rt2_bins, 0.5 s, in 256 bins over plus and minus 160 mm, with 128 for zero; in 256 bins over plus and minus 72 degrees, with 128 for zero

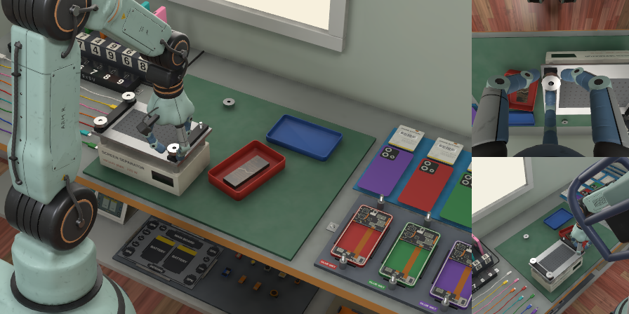R 312 -9 144, 1 0 -100, 50 87 0, 37, tips 0 -27 147, 23 14 146, -23 13 147. Base. Camera -679 -787 1222, 63 40 -66, 52 -85 -2

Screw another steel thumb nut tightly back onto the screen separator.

0 128 128 128 127 129 233 187 128 128 128 128 128 128 128 128 128 128 128 128
